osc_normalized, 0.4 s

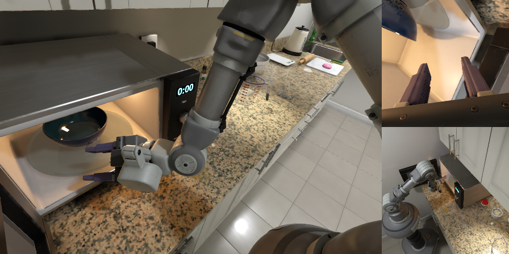R 239 493 149, 9 93 -37, -83 -14 -54, 50. Camera -31 318 509, 76 -8 -64, 0 -99 13

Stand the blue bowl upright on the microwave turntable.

[-0.013, -0.010, -0.003, -0.001, -0.002, -0.005, -0.06]
